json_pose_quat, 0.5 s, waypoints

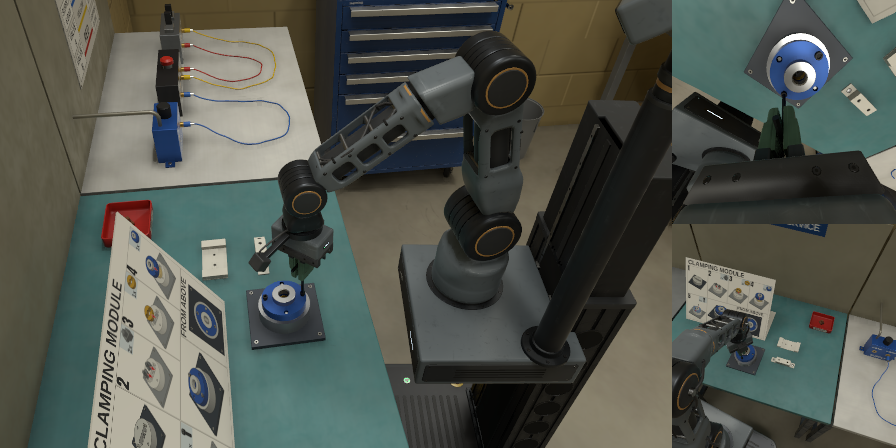R 395 72 134, -1 -1 -100, 84 -54 0, 5. Base. Camera 390 777 903, -5 -73 -68, -100 3 4
{"arm": {"position": [0.395, 0.072, 0.134], "rotation": [0.001, 0.877, 0.480, -0.004], "gripper": 0.005}, "base": [0.000, 0.000, 0.000]}

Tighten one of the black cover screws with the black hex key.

{"arm": {"position": [0.395, 0.072, 0.140], "rotation": [0.000, 0.603, 0.798, -0.002], "gripper": 0.000}}
